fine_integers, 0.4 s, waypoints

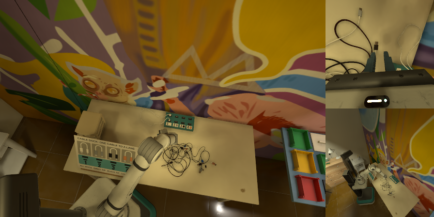R 610 112 834, 9 50 -86, 52 72 46, 20. Base. Camera 173 -166 2194, 41 26 -87, 62 -78 6
60984,11163,83430,-8469,-28562,-7995,1973,0,0,0

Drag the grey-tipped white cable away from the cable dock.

55277,10418,83193,-13153,-23285,-8813,1973,5,0,-2
